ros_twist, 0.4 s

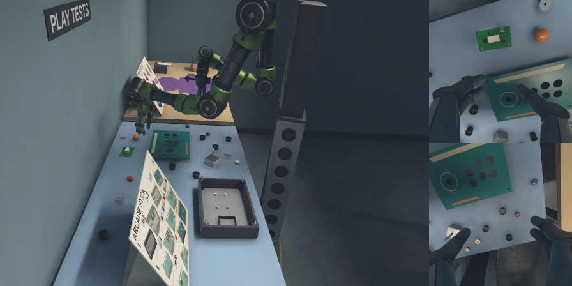R 334 -151 223, -1 0 -100, 8 -100 0, 102, tips 0 -60 145, 12 59 147, -12 59 147. L 545 79 132, 0 0 -100, -8 -100 0, 52, tips 0 35 146, 12 -33 147, -12 -33 147. Base. Camera 8 1425 820, 13 -88 -46, -98 -19 8

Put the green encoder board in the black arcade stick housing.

right_twist: {linear: {x: -0.001, y: 0.000, z: 0.000}, angular: {x: 0.00, y: 0.00, z: 0.00}}
right_gripper: {position: 0.102}
right_thumb: {thumb_x: 0.000, thumb_y: 0.000, thumb_z: 0.000}
right_index: {index_x: 0.000, index_y: 0.000, index_z: 0.000}
right_middle: {middle_x: 0.000, middle_y: 0.000, middle_z: 0.000}
left_twist: {linear: {x: 0.129, y: 0.031, z: -0.124}, angular: {x: 0.00, y: 0.01, z: 0.32}}
left_gripper: {position: 0.052}
left_thumb: {thumb_x: 0.000, thumb_y: 0.000, thumb_z: 0.000}
left_index: {index_x: 0.000, index_y: 0.000, index_z: 0.000}
left_middle: {middle_x: 0.000, middle_y: 0.000, middle_z: 0.000}
cmd_vel: {linear: {x: 0.000, y: 0.000}, angular: {z: 0.000}}
